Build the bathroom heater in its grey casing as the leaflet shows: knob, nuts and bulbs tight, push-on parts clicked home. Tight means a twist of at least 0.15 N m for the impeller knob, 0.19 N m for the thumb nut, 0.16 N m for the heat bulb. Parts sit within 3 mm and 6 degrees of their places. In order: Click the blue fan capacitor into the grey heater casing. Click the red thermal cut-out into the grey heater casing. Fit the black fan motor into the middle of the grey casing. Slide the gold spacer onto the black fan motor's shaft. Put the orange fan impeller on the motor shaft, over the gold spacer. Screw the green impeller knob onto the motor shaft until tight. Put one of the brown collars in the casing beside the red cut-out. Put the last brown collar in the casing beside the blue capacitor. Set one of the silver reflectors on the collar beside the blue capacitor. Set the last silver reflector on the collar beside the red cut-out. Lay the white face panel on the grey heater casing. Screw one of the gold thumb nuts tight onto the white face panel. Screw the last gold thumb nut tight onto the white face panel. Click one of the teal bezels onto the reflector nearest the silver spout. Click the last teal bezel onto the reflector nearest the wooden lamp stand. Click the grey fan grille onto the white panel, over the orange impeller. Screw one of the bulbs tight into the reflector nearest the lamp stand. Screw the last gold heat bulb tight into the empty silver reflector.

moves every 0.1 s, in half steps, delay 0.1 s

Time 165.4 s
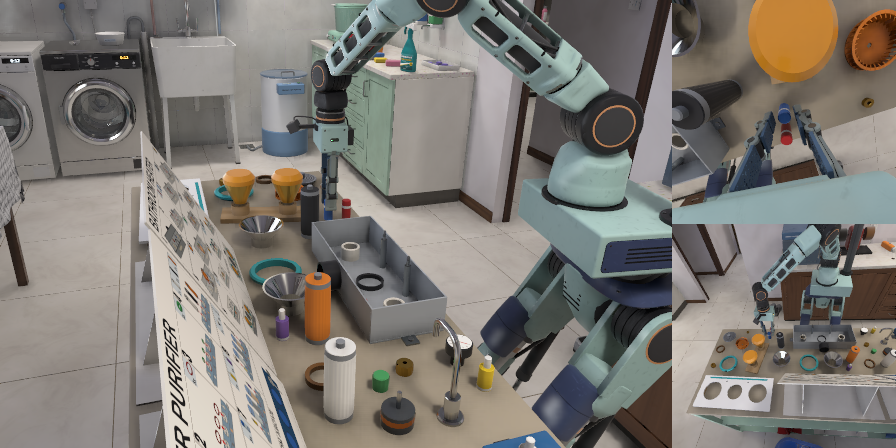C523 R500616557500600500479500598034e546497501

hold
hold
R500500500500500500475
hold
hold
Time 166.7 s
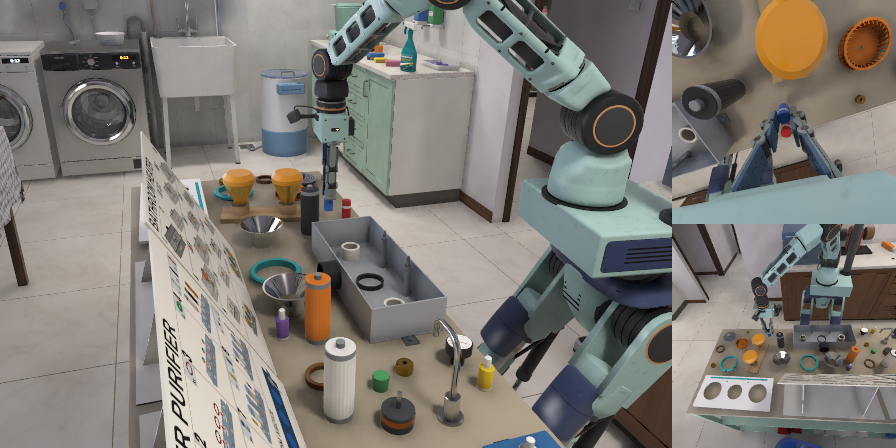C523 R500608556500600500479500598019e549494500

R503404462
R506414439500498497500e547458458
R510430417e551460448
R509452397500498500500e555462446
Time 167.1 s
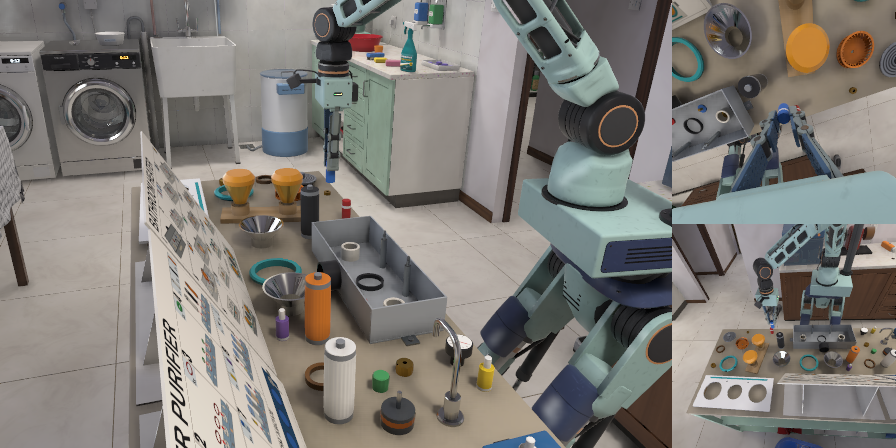C523 R501588546500600500478500598019e559484493

R510472383e554468448
R512488374e552474451
R510496373498498499500e546480455
R511504381
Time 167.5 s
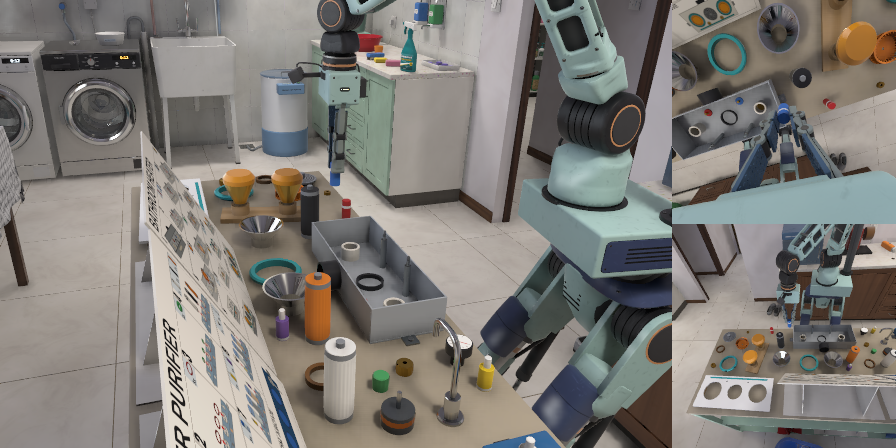C523 R504583520499600501477499597019e572476482

R510510393
R509520412
R508534426498498499500
R503548442
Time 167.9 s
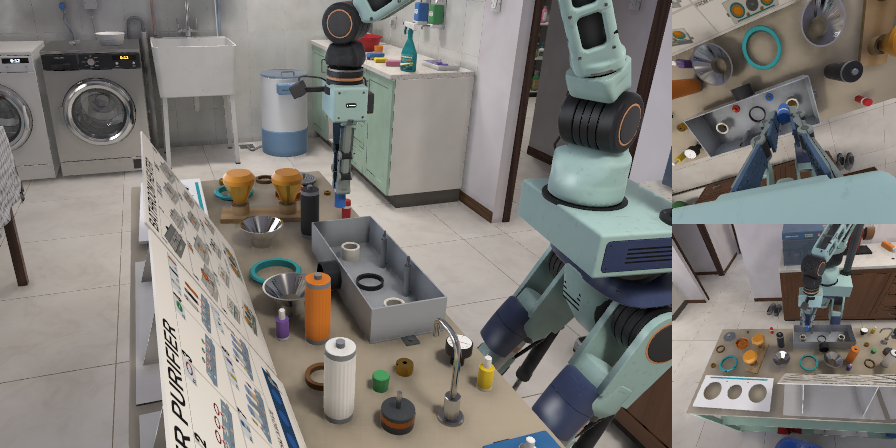C523 R506586498500600501476499597019e579474474

R503558460
R502564474e477522478
R502566484e472524481
R500552493e476518489
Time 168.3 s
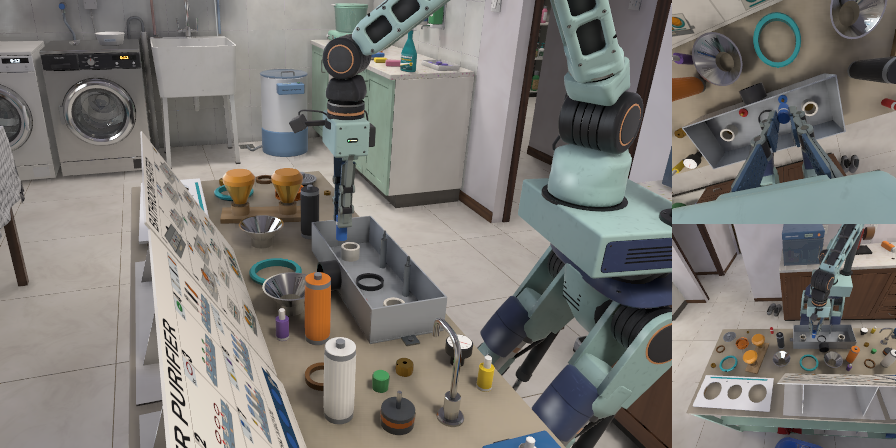C523 R507599490500600501476500597019e576477469

R500536500e482512494
R500518500
hold
R500500500
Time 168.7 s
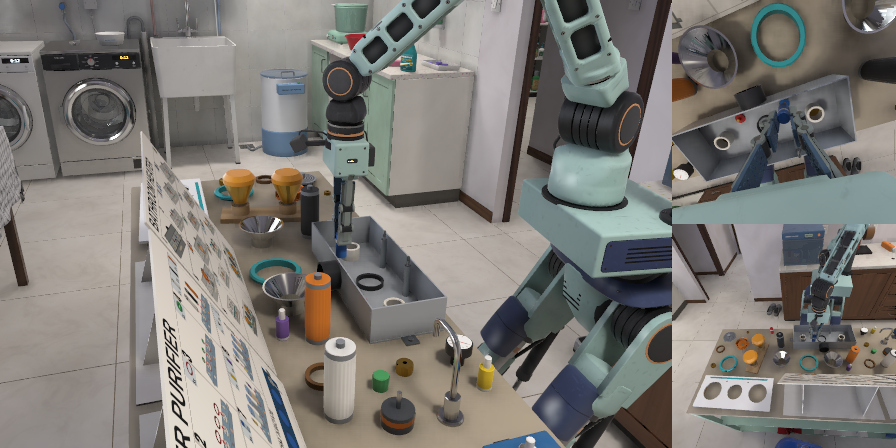C523 R507606490500600500476500597019e571481467

hold
hold
R502512501
R502522501
R500524503
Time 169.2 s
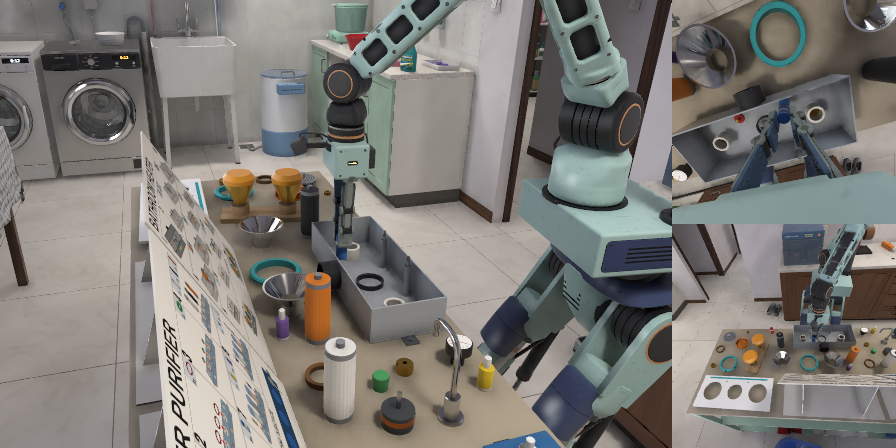C523 R507608490500600500476500597019e571481467

R500520503
R500518500
R500518500
R500516500
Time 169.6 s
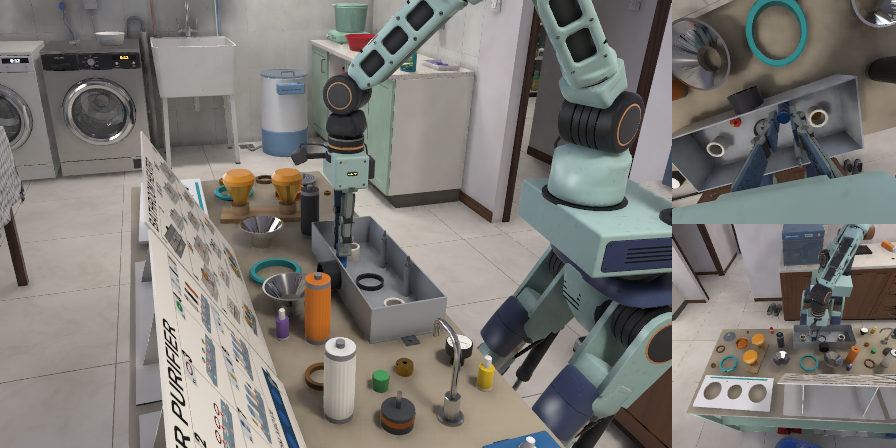C523 R507612490500600500476500597019e568483467

R500512500
R500508500
hold
hold
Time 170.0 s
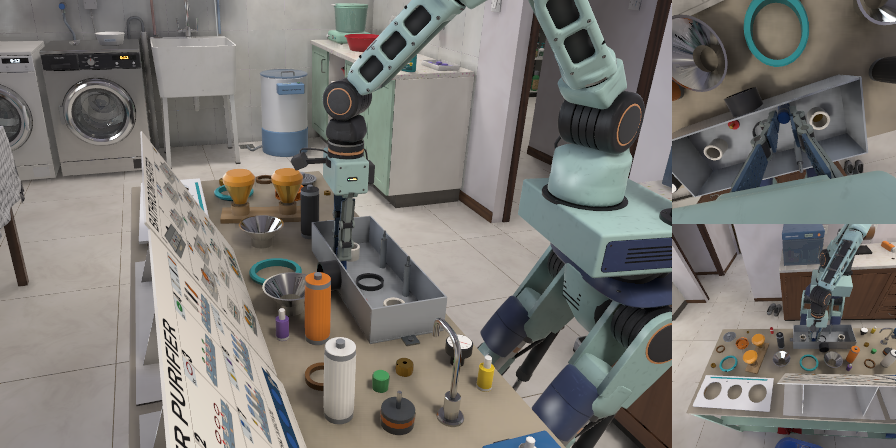C523 R507614490500600500476500597019e567484467

R500510500
R500518500
R500524500
R500528500
hold
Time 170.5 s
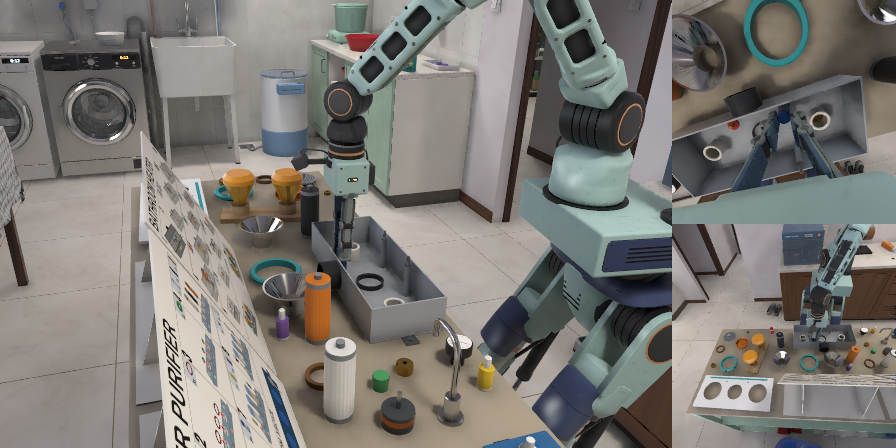C523 R507615490499600500476500597020e566484467

R500526500
hold
hold
R500510500
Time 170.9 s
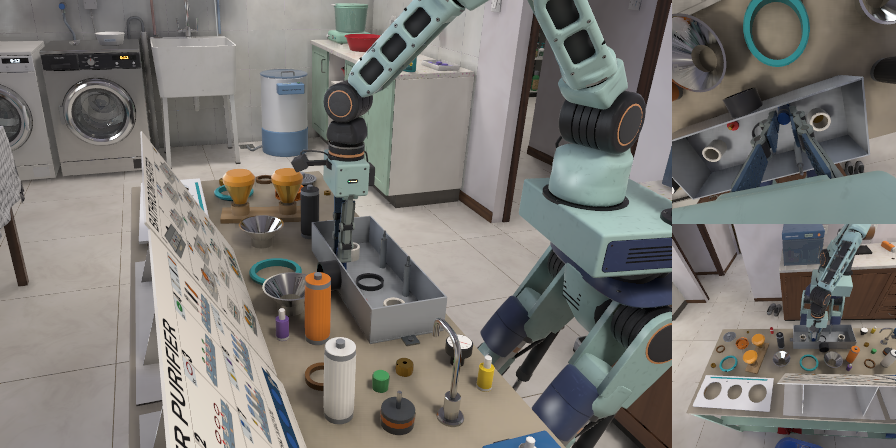C523 R507615490499600500476500597019e566484467

R500498500
R500496500
hold
hold
R500496500500500500511
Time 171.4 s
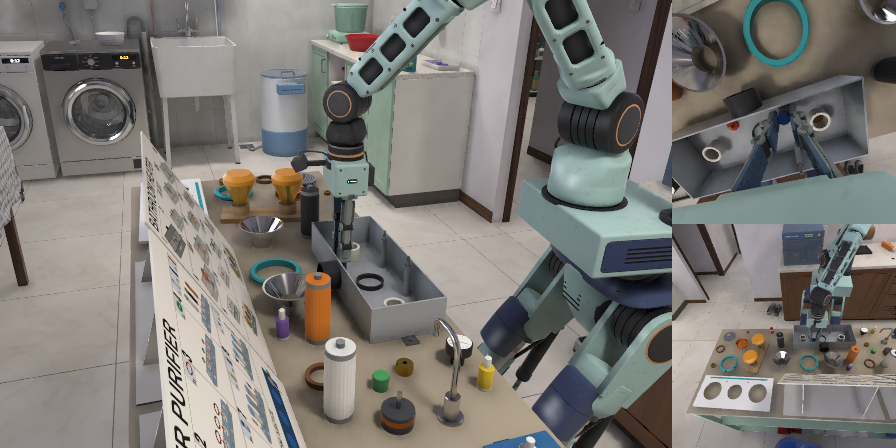C523 R507615490500600500476500597019e566484467

hold
hold
hold
hold
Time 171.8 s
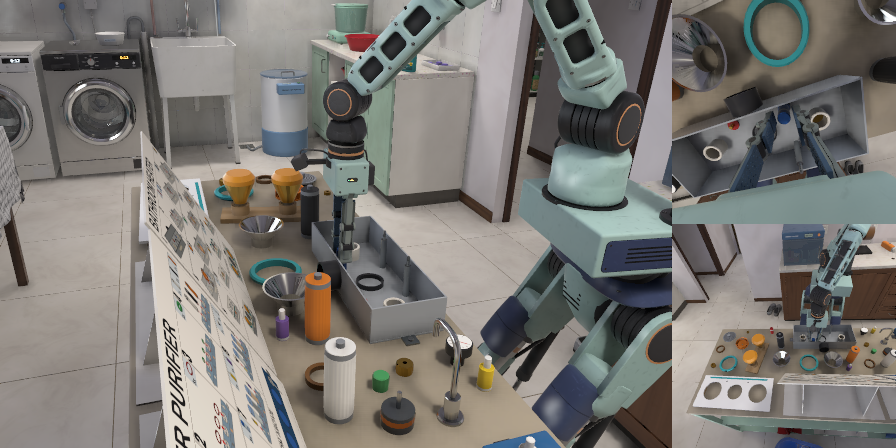C523 R507614490500600500476500597031e567484467

hold
R500484500
R500462503
R502434514e534474508
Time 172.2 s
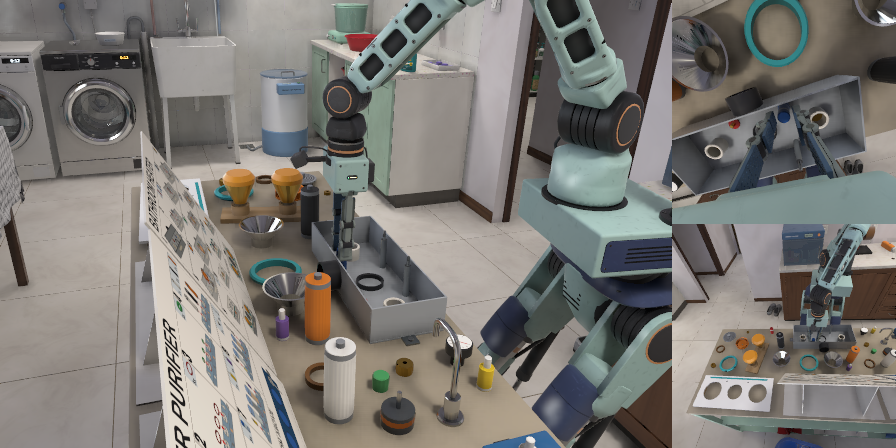C523 R507612490500600500476500597031e567483467

R503416532500498500504e540468517
R504424561
R505446591
R507472615
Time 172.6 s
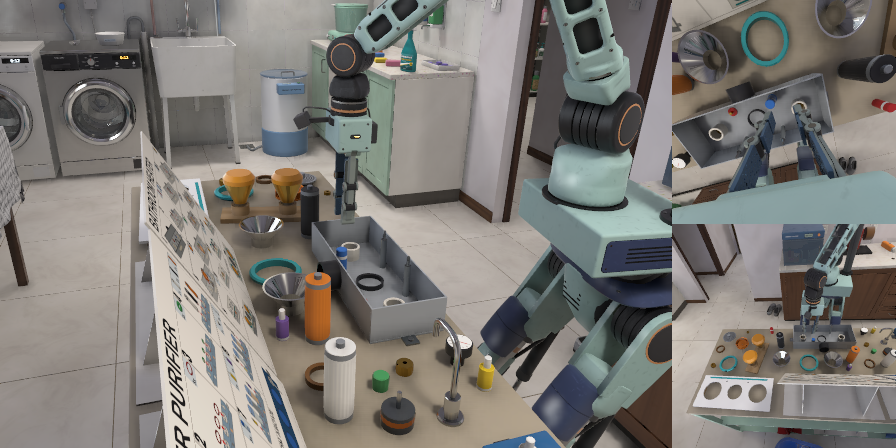C523 R508596500499600500475500597035e575477472

R510490627500498497500
R507498630e464512548
R506500632501498498500e462516547
R508502626502498501500e464516551
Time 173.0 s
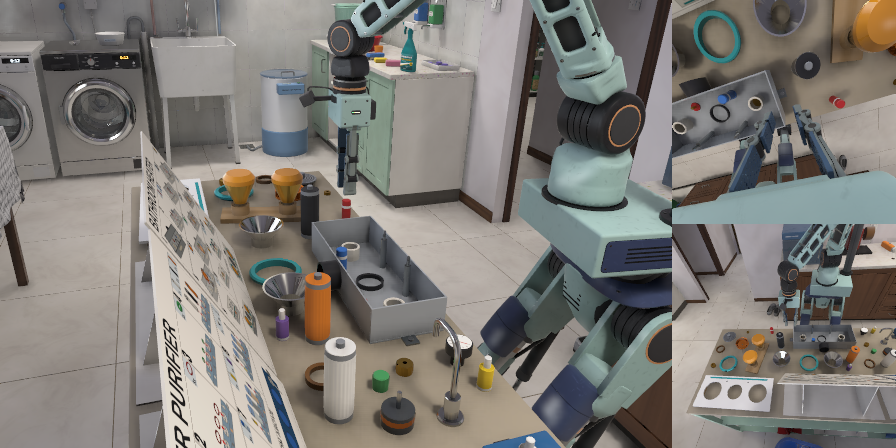C523 R509594528500600499474501597035e570477483

R510504620502498501500
R506516602
R503532582
R502548554503498500500
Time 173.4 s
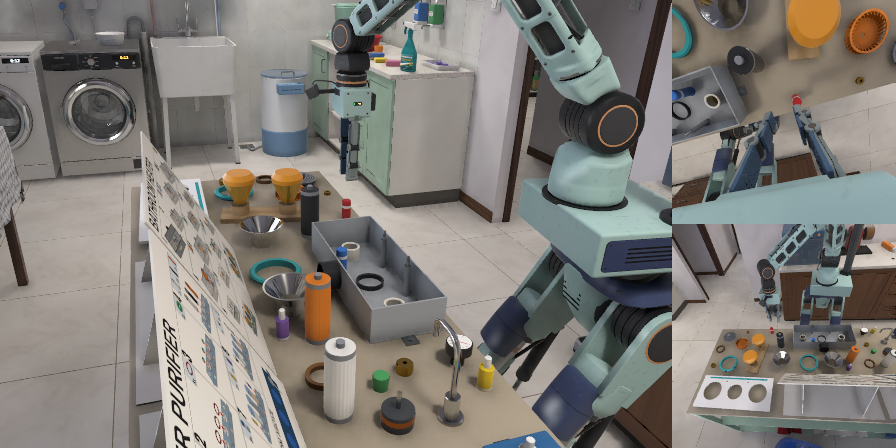C523 R510596552500600499473501596035e562481495

R502556527
R500546510
R500528503
R501512498
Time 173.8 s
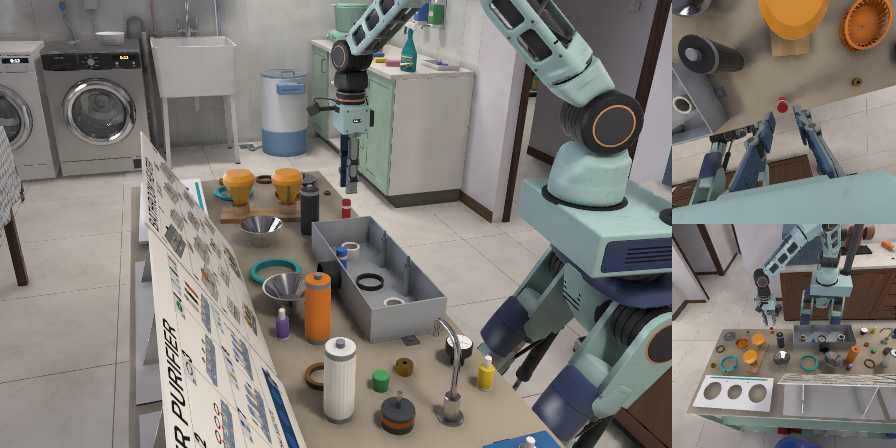C523 R511606558501600500472500596035e556487501

hold
hold
hold
R497510498
R494524495e487514498
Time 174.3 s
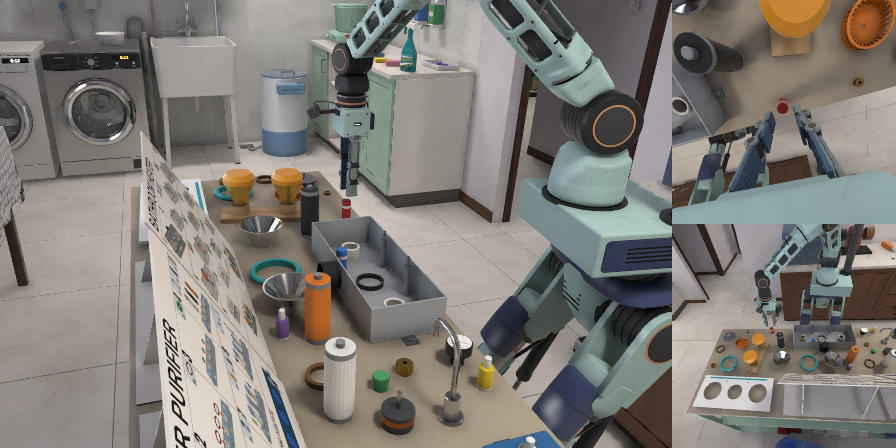C523 R511607558500600500472500596035e555487501

R495534496e482520501
R497538500e482518504
R500530503e488514506
R500520500e494508505
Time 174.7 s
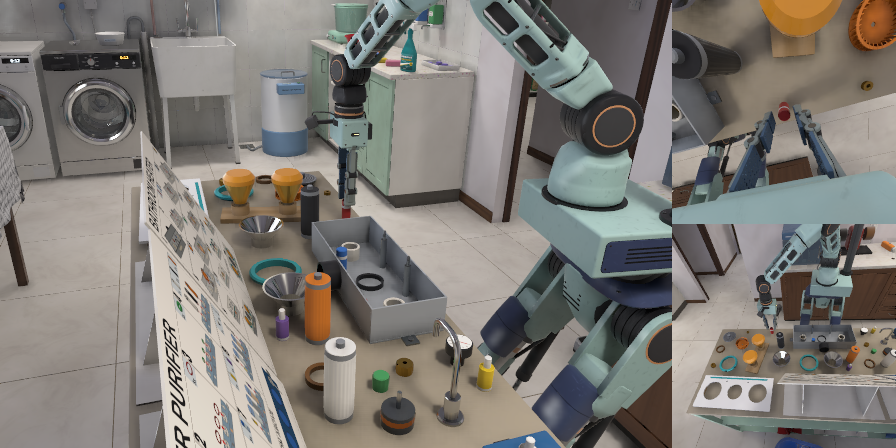C523 R510614557500600500472500596035e552491501

Re496504502
hold
hold
R501502498500500500475
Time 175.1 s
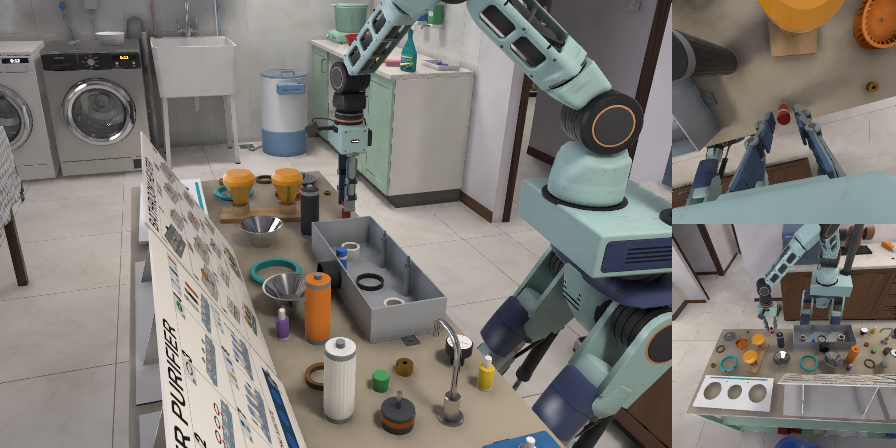C523 R510617557500600500472500596035e551492502

hold
R500500500
hold
hold
